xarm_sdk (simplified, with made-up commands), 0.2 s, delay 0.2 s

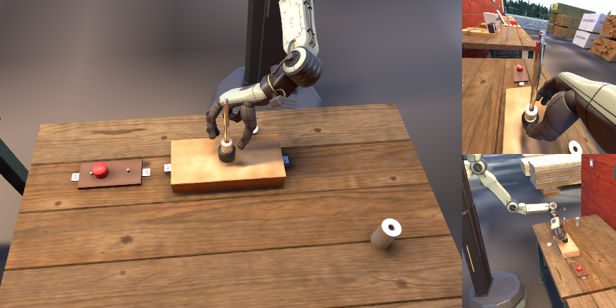R 699 -71 120, 42 -14 -90, -31 -95 0, 58, tips 19 16 149, 31 94 150, 9 94 150, -14 48 78. Base. Camera 1264 31 905, -55 -9 -83, -17 98 1
arm.set_servo_cartesian([699.5, -71.1, 120.5, 179.8, -26.4, -18.0])
arm.set_gripper_position(429)
arm.move_thumb(19.2, 16.5, 148.5)
arm.move_index(30.8, 93.6, 149.9)
arm.move_middle(8.5, 93.9, 149.9)
arm.move_ring(-13.5, 48.2, 77.9)
base.move(0.0, 0.0, 0.0)

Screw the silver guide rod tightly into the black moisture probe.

arm.set_servo_cartesian([678.0, -112.1, 121.6, 179.5, -29.9, -14.5])
arm.set_gripper_position(445)
arm.move_thumb(19.3, 16.0, 148.5)
arm.move_index(30.8, 94.7, 149.9)
arm.move_middle(8.5, 96.1, 149.8)
arm.move_ring(-13.5, 48.2, 79.5)
base.move(0.2, 0.0, 0.0)
